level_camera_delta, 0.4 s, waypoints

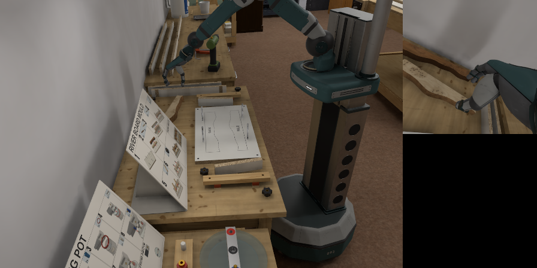R -171 619 1427, -2 100 -9, -96 0 29, 63, tips 15 8 124, 24 85 125, 6 86 125. Base. Camera 732, -4 54 84, 100 7 0

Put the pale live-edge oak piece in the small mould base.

R470552455498494501501t500500500i500501500m500499500
